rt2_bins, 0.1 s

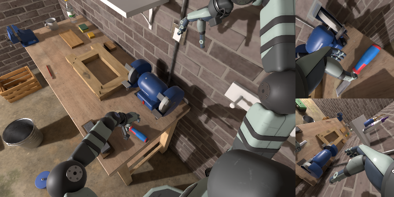R 445 -344 538, 0 0 -100, 100 0 0, 81, tips 13 -10 103, 18 89 104, 3 90 105, -11 90 102. L 506 -112 82, 0 0 -100, -11 99 0, 63, tips 13 -1 105, 18 -77 105, 3 -77 105, -10 -78 102. Camera 181 88 856, 43 -39 -81, -65 -76 2

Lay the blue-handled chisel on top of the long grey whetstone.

0 128 128 128 128 128 128 0 128 128 128 128 128 128 128 128 128 128 128 128 127 127 116 128 128 128 82 128 128 128 128 128 128 128 128 128 128 128 128
